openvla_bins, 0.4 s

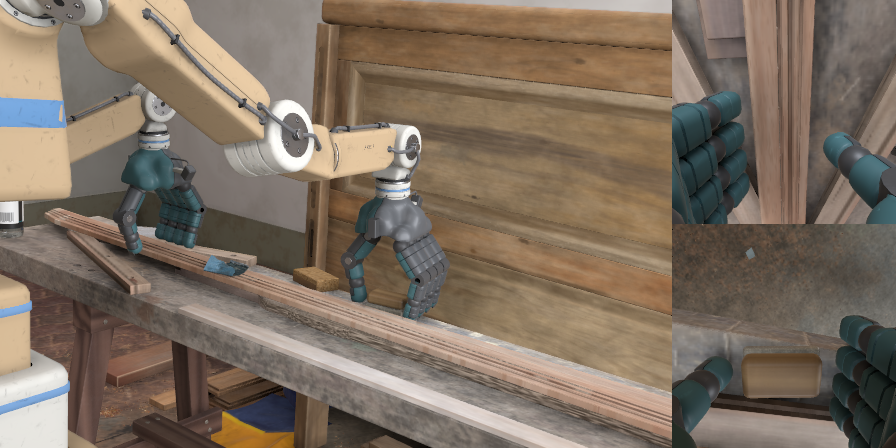R 95 124 1580, -1 97 25, 87 13 -47, 94, tips 0 -62 180, 43 59 184, 14 59 184, -14 59 184, -43 59 184. L -355 25 1774, -3 96 26, -65 18 -74, 72, tips 0 51 180, 43 -47 183, 14 -47 183, -14 -47 183, -43 -47 183. Camera 505, 6 -97 -23

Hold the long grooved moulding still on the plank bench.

128 128 128 128 128 128 156 128 128 128 128 128 128 128 128 128 128 128 128 128 128 128 127 130 129 128 128 128 117 128 128 128 128 128 128 128 128 128 128 128 128 128 128 128
